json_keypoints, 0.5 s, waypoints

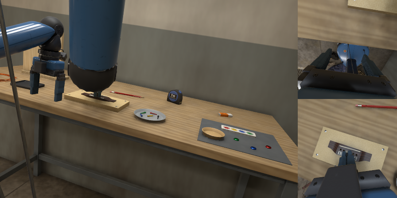R 572 28 44, 44 23 -87, 48 -88 1, 6. L 402 134 48, -5 1 -100, -5 -100 -1, 94. Camera -222 -396 293, 93 24 -26, 29 -94 16
{"right": {"points": [519.1, 0.8, 148.6, 565.9, 39.3, 44.2, 578.3, 16.3, 44.6]}, "left": {"points": [407.9, 131.7, 168.3, 398.9, 76.6, 47.8, 404.9, 190.4, 49.2]}}

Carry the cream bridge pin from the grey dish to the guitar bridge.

{"right": {"points": [519.4, 1.2, 148.8, 562.7, 46.2, 44.3, 582.2, 10.1, 44.9]}, "left": {"points": [408.1, 132.6, 167.5, 398.8, 77.1, 47.1, 405.5, 190.9, 48.1]}}
